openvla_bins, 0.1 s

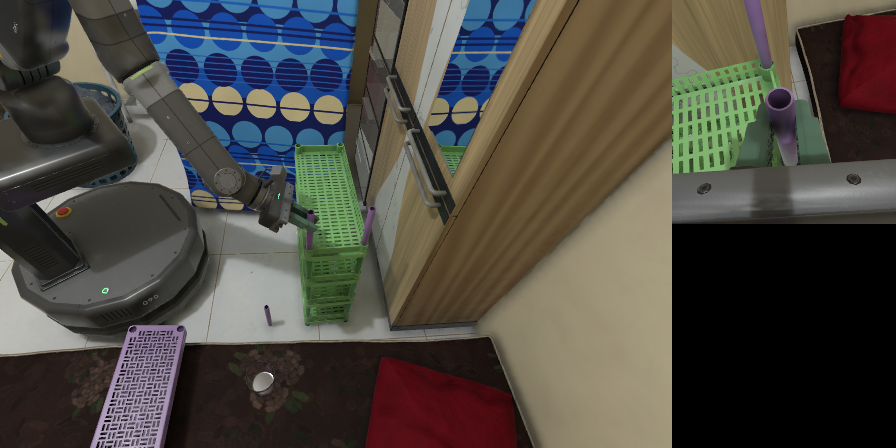R -55 -2 748, 77 43 47, -4 77 -63, 15. Camera 1055, 8 -63 -77

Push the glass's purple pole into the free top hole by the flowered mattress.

128 128 128 128 128 128 98
